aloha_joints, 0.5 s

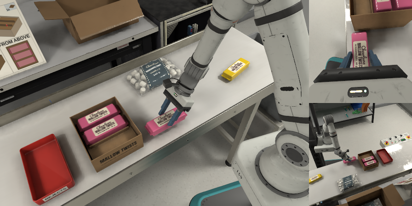R joints 69 31 131 -110 -38 -148, 322 -325 69, 55 16 -82, 27 -96 -1, 52. Torso joints 484. Base. Camera 485 198 784, -15 -64 -75, -96 28 -5
[1.203, 0.533, 2.291, -1.927, -0.655, -2.591, 0.47, 0.484, 0.000, 0.000, 0.000]

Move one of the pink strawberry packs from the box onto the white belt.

[1.203, 0.611, 2.282, -1.841, -0.636, -2.699, 0.60, 0.484, 0.000, 0.000, 0.000]
